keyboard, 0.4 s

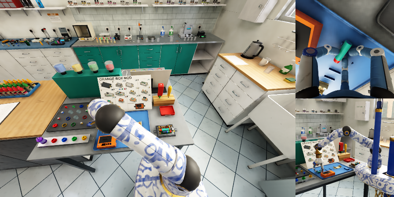R -310 707 353, 0 100 -10, -10 10 99, 24, tips 0 -23 132, 16 10 132, -15 10 132. Base. Camera 717, 0 73 68, 100 0 0

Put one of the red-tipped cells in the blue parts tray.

> a1 r28 i2 x2 thumb 0 2 0
